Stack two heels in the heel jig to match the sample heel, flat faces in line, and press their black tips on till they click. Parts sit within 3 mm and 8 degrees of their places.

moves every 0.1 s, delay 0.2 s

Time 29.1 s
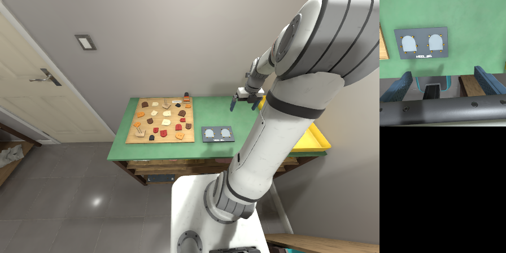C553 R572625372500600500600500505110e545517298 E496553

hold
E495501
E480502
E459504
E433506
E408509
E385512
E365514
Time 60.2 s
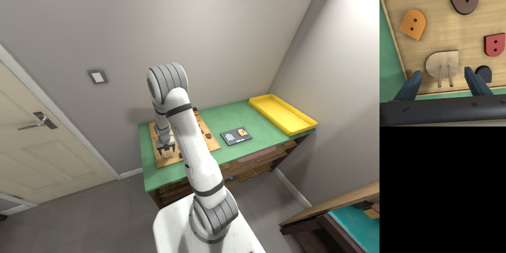C545 R463683372500600500595500530076e484542336 E475545

R499518501
R500517500500501500500
R500512499
R500506500
R500502500
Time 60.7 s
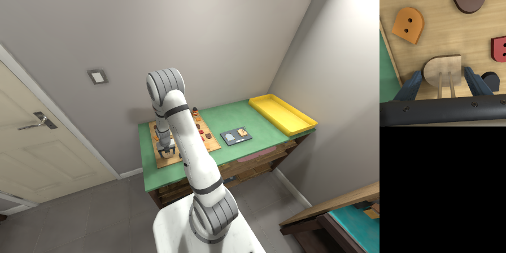C545 R462691373500600500596500529076e481546340 E475545

hold
hold
R500499500500500500483
hold
R500500500
hold
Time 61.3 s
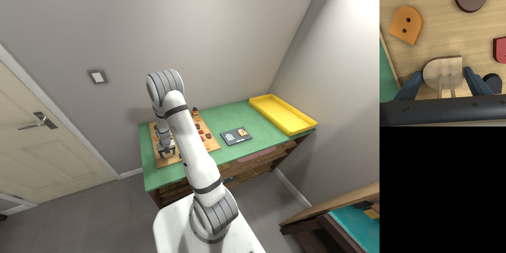C545 R462692373500600500596500529076e481548341 E475545

hold
hold
hold
R500500500500500500490
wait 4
R500494500
R501488500
R506484501
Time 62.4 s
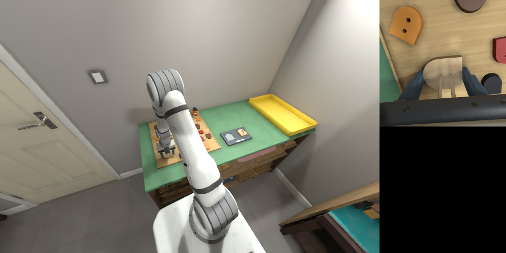C545 R462692373500600500596500529065e481548341 E475545

R514485504
R526488510500503500500
R537492514500506500500
R546494516500512500500
R550495517500518499500
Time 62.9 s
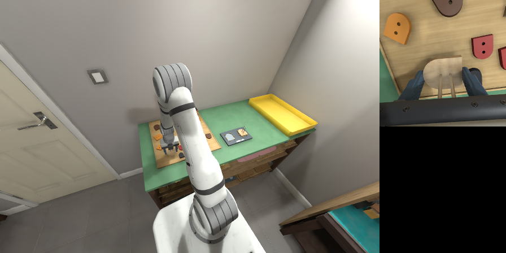C545 R471685376500600500596500526065e487543339 E475545

R551496517500521499500
R551496518500523499500
R551496518500523500500
R551496518500523500500
R551496518500523499500
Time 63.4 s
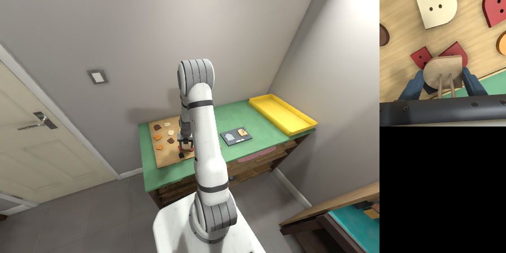C545 R497682384500600500600500491065e504541343 E475545

R551496519500523499500
R551496518500523499500
R551496518500524499500
R550495518500523500500
R550495518501523500500
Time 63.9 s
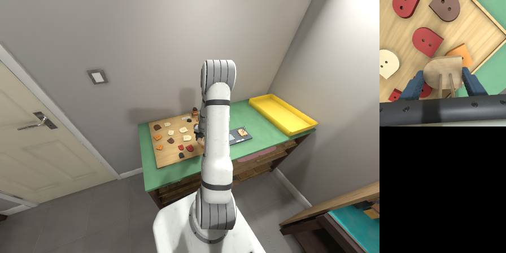C545 R525680394500600499587500450065e520542346 E475545

R551496518501523499500
R551496518500523499500
R551496518500523500500
R550496517500522500500
R547498517500518499500
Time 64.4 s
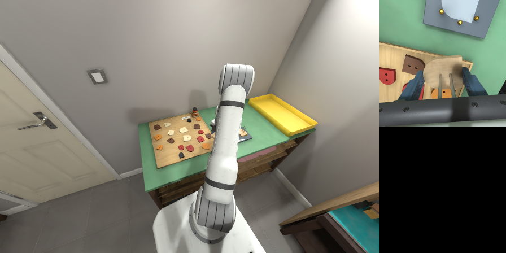C545 R552678403500600500557500418065e536546348 E475545

R543500516500513499500
R536502513500508499500
R529504510501504500500
R520504506
R512503504
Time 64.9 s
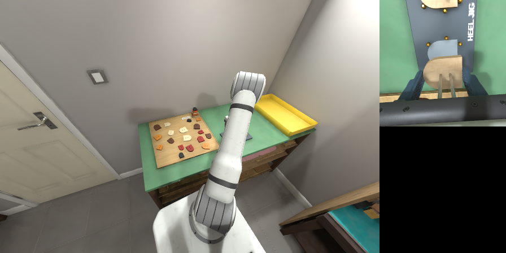C545 R575678411500600499534500406065e548553350 E475545

R506502502
hold
hold
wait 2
R498504499
R496510498
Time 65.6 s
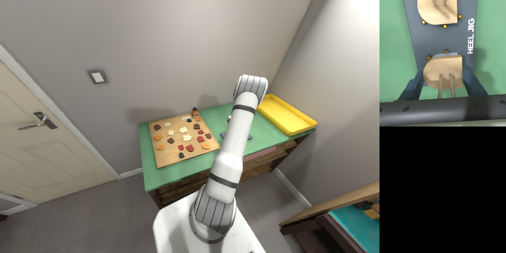C545 R580679412500600500534500406065e552556352 E475545

R496514498500501500500
R497515499
R498513499
R499510499
R500507500
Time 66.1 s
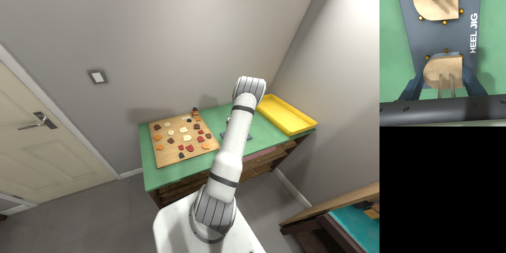C545 R578685412500600500533500406065e552559353 E475545

R500507500
R500506500
R500504500
hold
hold
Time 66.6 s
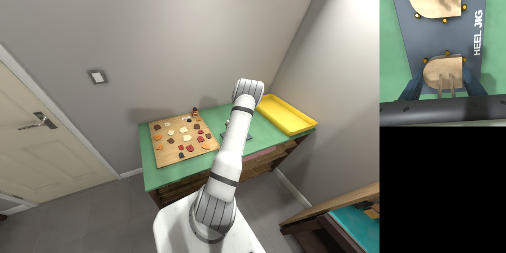C545 R578689412500600500533500406065e553561355 E475545

hold
R500500499500500500511
hold
hold
hold
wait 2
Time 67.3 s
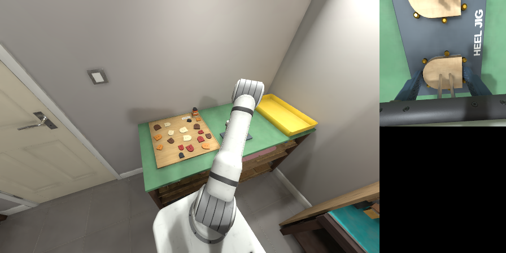C545 R578690412500600500533500406076e553562355 E475545

R500496500
R500490500
R495486500
R487486500
R475489500500495500500
R462493499500488500500
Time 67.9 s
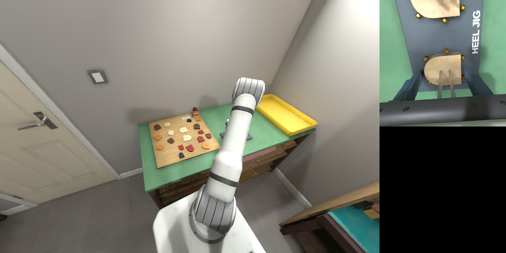C545 R577686412500600500533500406076e552559354 E475545

R452497498500480500500
R447498498500472500500
R445498498499468500500
R445498498499467500500
R445498498500467500500
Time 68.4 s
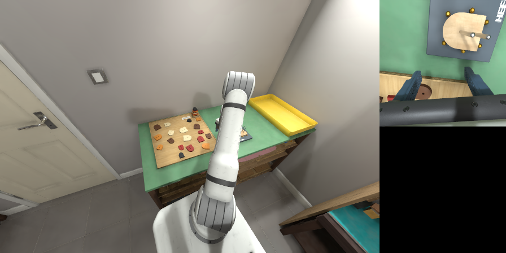C545 R557683411500600500558500419076e540553353 E475545

R445498498500468500500
R445498499500468501500
R444499498500467501500
R446500498500469500500
R449501498500472500500
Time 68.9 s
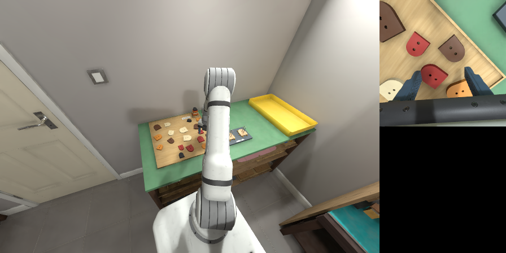C545 R527682411500600500594500467076e523550354 E475545

R456502499500479501500
R465504499500488501500
R474505499500495500500
R482505499
R490503500
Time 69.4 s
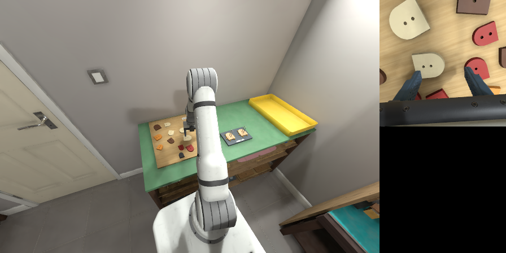C545 R502683410500600500599500511076e509551354 E475545

R497501500500500501500
hold
hold
hold
R500506500
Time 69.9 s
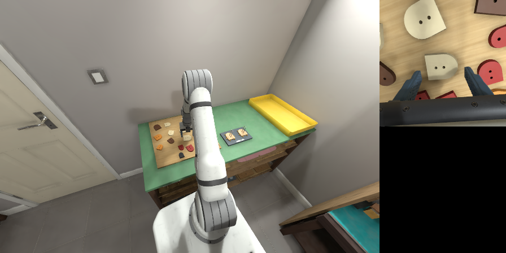C545 R497684410500600500599500512076e506552354 E475545

R500512499
R500515499
R500514500
R500510500
R500506500
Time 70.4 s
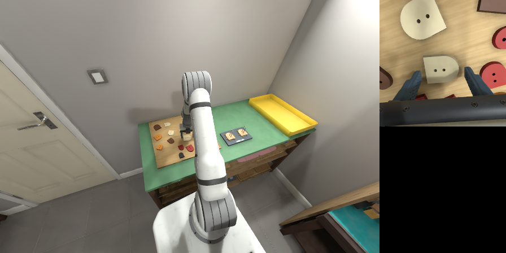C545 R497689410500600500599500512076e505555356 E475545

hold
hold
R500499500500500500483
hold
hold
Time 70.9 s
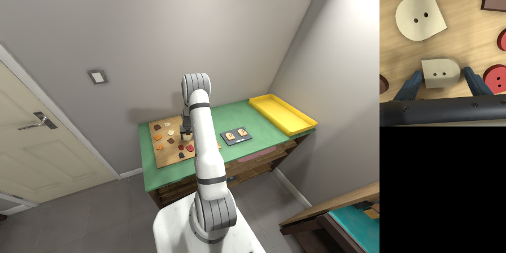C545 R497692410500600500599500512076e505557358 E475545

hold
hold
R500500500500500500492
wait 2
R500493500
R502487500
R508482500
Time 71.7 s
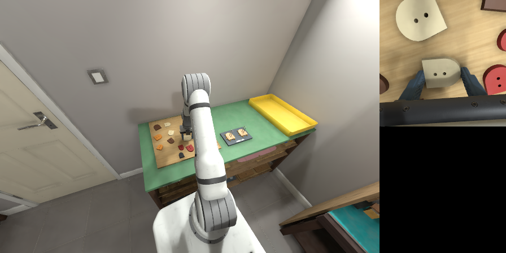C545 R497692410500600500599500512064e505557358 E475545

R516482500500499500500
R530482502500494500500
R542484504500487500500
R550484505500478500500
R552485504500471499500
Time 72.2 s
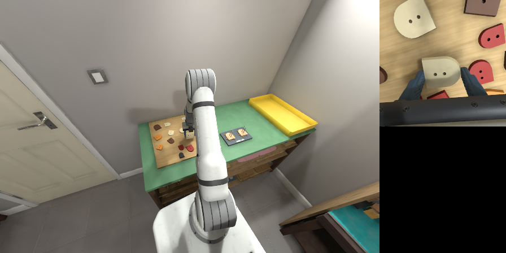C545 R504683411500600500599500516064e510551354 E475545

R553485505500467499500
R553485505500466499500
R553485505500467499500
R552485504500467499500
R552485504500467499500
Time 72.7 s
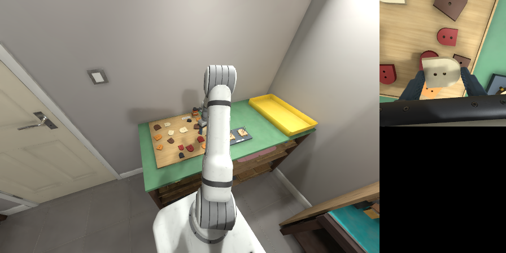C545 R531675413499600500578500563064e525547351 E475545

R553485505500467500500
R553485505500467500500
R553485504500467499500
R553486504500467499500
R553489504500467500500
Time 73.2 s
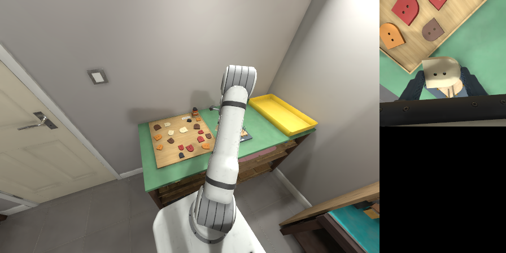C545 R560667415499600500527500596064e539547348 E475545

R551494505500471500500
R547498505500477499500
R539503503500486499500
R531506502500493500500
R521506502
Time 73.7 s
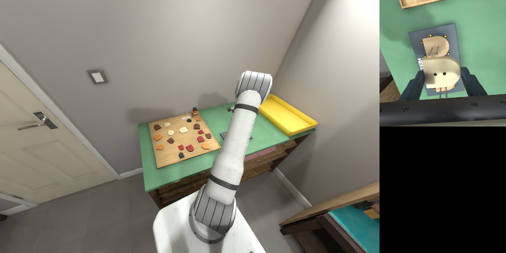C545 R587662417500600500473500596064e553552348 E475545

R513505502
R506502501501500499500
hold
hold
hold
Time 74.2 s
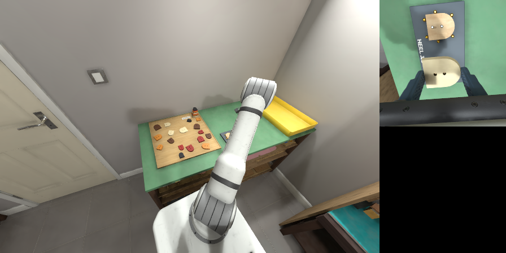C545 R598665418500600500467500594064e558558349 E475545

R506500503
R512500505
R516502507
R517503508
R514505507
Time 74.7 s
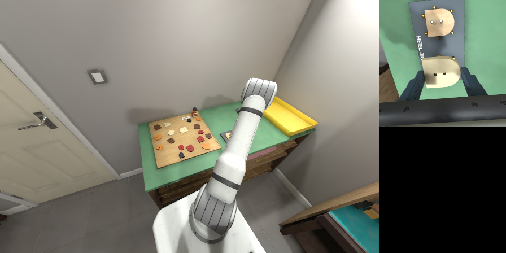C545 R600665419500600500467500594064e560559350 E475545

R510506504
R505506502
R502506501
R500506500
R500505500
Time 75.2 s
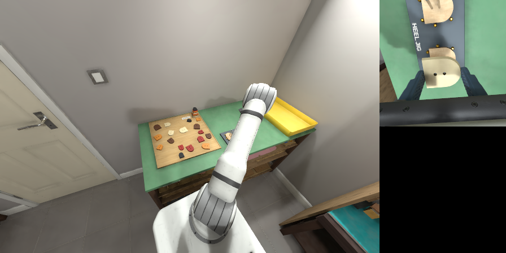C545 R606668422500600500467500594064e563565352 E475545

R500505500
R500505500
hold
hold
hold
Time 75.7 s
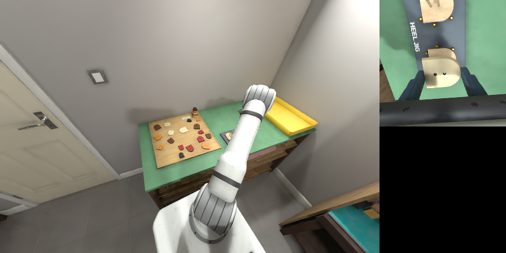C545 R606671422500600500467500594064e564567353 E475545

hold
R500509500
R500519500
R500524500
R500524500
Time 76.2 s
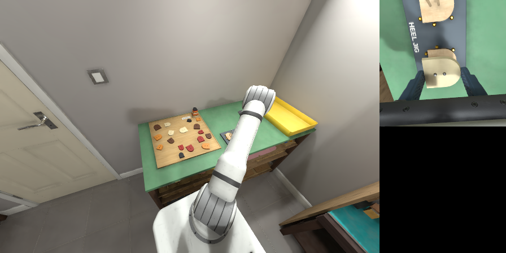C545 R606673422500600500467500594064e564567353 E475545

R500523500
R500522499
R500514500
R500507499
hold
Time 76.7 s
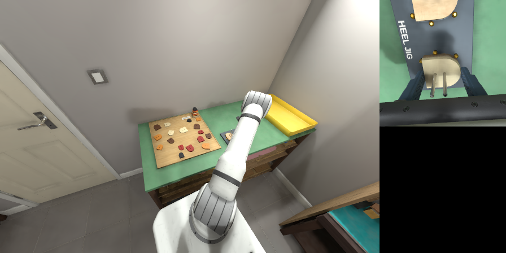C545 R606686422500600500467500594064e566574356 E475545

hold
hold
R500500500500500500512
hold
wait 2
R500496500
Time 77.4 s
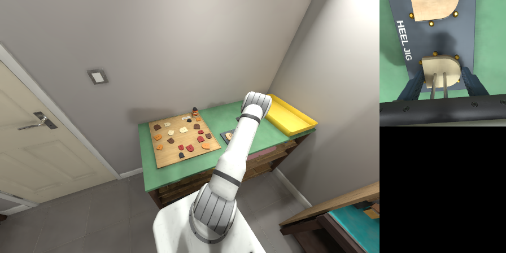C545 R606687422500600500467500594072e566576357 E475545

R500490500
R499479500
R497469500500501500500
R494463502
R489464502500502500500
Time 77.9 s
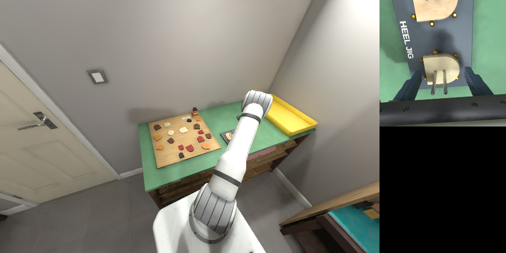C545 R606682422500600500467500594076e565573355 E475545

R483471504500503500497
R478482505500503500500
R471492507500504500500
R463500508499505501500
R455504510500506501500
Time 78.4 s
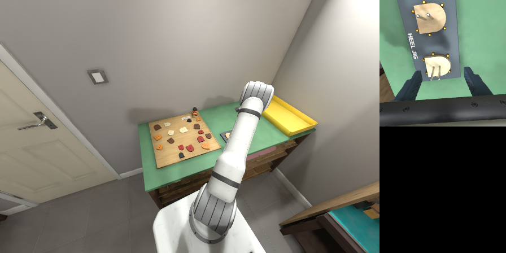C545 R599666424501600501471500596073e559562353 E475545

R451508510500506500500
R449509510500506500500
R449510511500507500500
R450511511500507500500
R450512511500506500500
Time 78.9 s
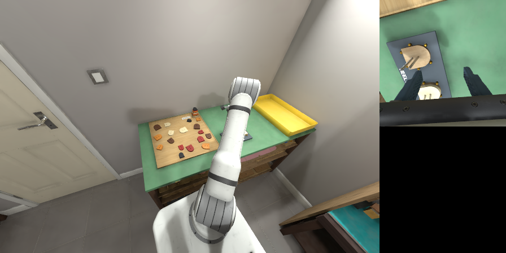C545 R576669429500600500481500598073e548560356 E475545

R449512510500506501500
R449512510500506501500
R450512511500507500500
R450512511500507500500
R452512510500506501500
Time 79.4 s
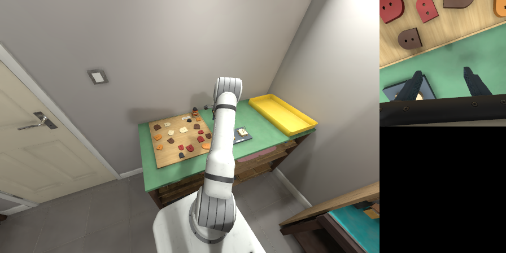C545 R548675435500600500493500600073e534562361 E475545

R455512509500504501500
R461511508500503500500
R469510507
R477508505
R485506503
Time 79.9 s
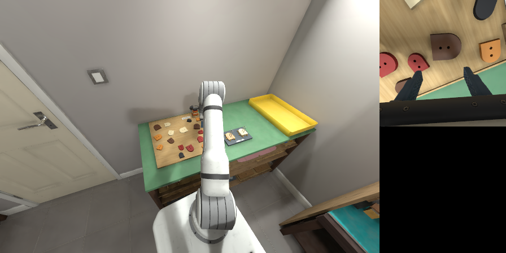C545 R524682441500600499503501600073e521568366 E475545

R492503502
hold
hold
hold
hold
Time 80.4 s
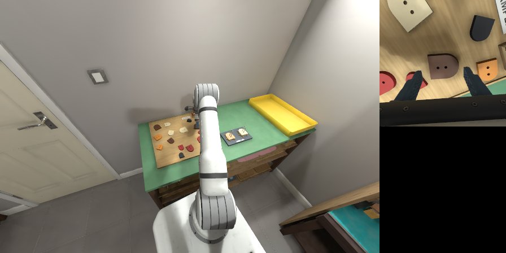C545 R517684442500600500504500600073e517571368 E475545

R500506501500501500500
R500513502
R501516502
R501513501
R500509500
R500506500
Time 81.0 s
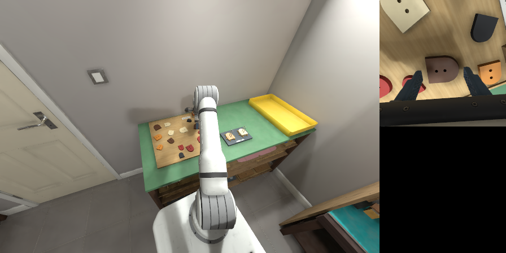C545 R517689443500600499504501600073e517574369 E475545

hold
hold
R500499500501500500483
hold
hold
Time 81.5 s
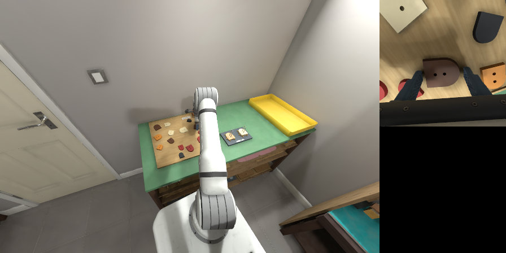C545 R517692443500600500504500600073e517576370 E475545

hold
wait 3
R500500500500500500492
hold
hold
hold
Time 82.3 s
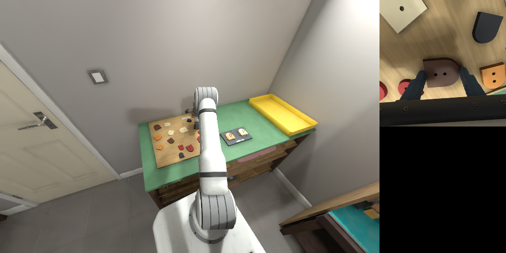C545 R517692443500600500504500600061e517576370 E475545

hold
R500494499
R501487499
R507482498
R515482496
R527482493499498500500
R538484489499497500500
R546484488500495500500
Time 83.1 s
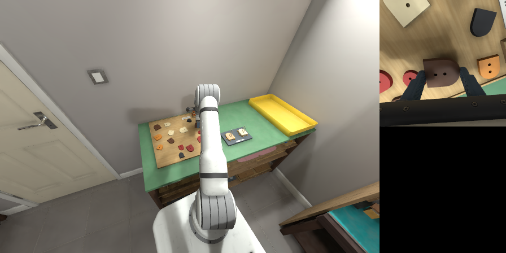C545 R520685442500600501504499600061e519571367 E475545

R549485486500493500500
R550485486500492500500
R550485486500492500500
R550485486500492500500
R549485487500492499500
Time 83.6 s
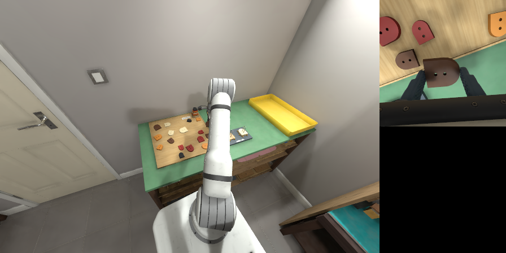C545 R543677436500600500494500600061e532563362 E475545

R549486486499492499500
R549485486499492500500
R550485487500492500500
R550486487500492500500
R547489487500493500500
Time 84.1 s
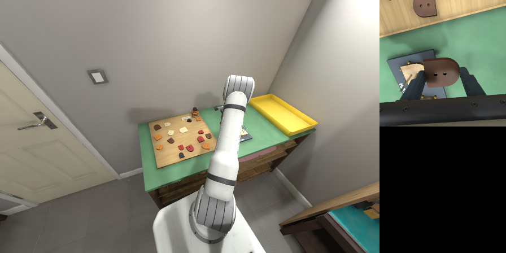C545 R570669428500600500479500598061e545558355 E475545

R543492488500494499500
R536496490500496499500
R529500492
R520503494
R512503497
